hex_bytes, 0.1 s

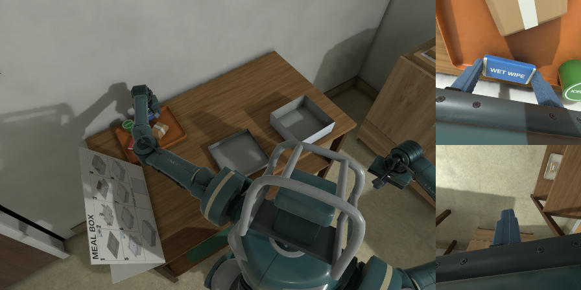R 476 937 424, 0 100 1, -78 0 62, 0. L -401 1037 866, -10 97 23, -89 1 -46, 79. Base. Camera 1075, -6 83 55, 100 8 0

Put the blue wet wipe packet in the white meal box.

800800800800800800FFF7C47FB70B8008008005F9800800800
